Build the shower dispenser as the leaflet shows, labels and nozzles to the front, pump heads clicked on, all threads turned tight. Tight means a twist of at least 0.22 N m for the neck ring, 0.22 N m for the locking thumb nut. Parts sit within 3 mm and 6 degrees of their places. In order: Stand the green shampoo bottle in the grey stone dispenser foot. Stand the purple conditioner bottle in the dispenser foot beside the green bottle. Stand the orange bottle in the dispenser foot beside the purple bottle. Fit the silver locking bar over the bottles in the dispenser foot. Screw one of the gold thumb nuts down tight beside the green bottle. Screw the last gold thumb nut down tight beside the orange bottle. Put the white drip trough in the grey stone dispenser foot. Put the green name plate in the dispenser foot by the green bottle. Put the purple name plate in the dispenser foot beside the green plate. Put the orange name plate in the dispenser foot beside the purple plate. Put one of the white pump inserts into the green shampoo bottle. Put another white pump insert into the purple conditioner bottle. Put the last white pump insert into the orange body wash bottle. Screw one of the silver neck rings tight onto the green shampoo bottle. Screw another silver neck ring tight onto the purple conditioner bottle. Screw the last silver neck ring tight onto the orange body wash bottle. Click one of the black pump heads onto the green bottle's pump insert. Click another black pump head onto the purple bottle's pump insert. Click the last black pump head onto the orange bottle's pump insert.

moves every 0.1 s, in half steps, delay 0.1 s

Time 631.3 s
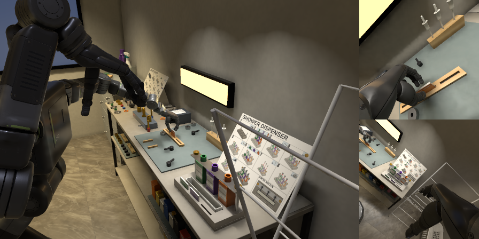C522 R463548389500600500583500555096t515488623i521606624m504606625r487607622l472604602e425565339 L484669624503600501410503457019t515470625i524436625m506437625r490460566l479461559e391588599

hold
Lt500496499i500501500m500502500
Lt500494499i500504500m500505500
Lt500494500
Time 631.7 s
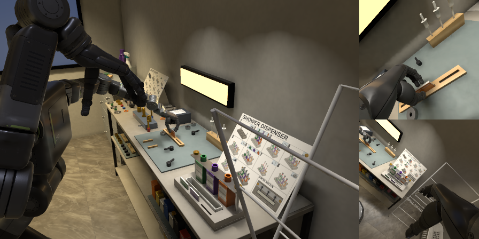C522 R463548389500600500583500555096t515488623i521606624m504606625r487607622l472604602e425565339 L484669624503600501410504457014t515467624i524438625m506439625r490460566l479461559e391588599

Li500504500m500505500
Lt500497500i500504500m500505500
Lt500496500i500504500m500505500
Lt500495500i500504500m500505500
